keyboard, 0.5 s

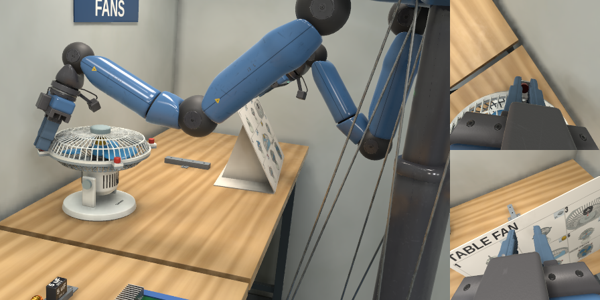R 128 246 1593, -68 62 39, 49 0 87, 30. L -413 342 1144, -33 92 -20, -50 1 86, 14. Base. Camera 1376, 2 27 96, 100 -8 0

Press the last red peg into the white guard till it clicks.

L> z16
